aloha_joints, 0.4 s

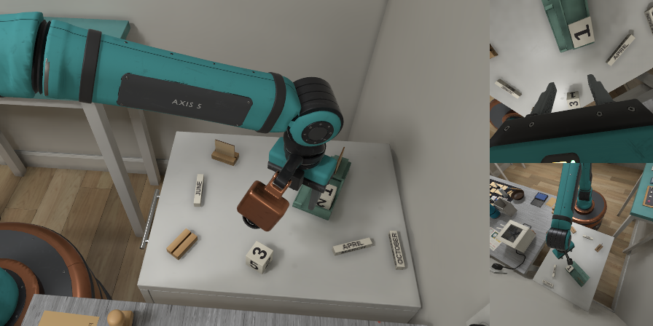R joints 7 16 95 0 69 128, 798 -84 816, 0 1 -100, 71 -70 0, 60. Camera 587 -503 1475, 16 61 -77, 97 -25 0
[0.115, 0.285, 1.653, 0.007, 1.199, 2.235, 0.55]

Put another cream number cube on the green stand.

[0.214, 0.192, 1.833, 0.003, 1.121, 2.187, 0.55]
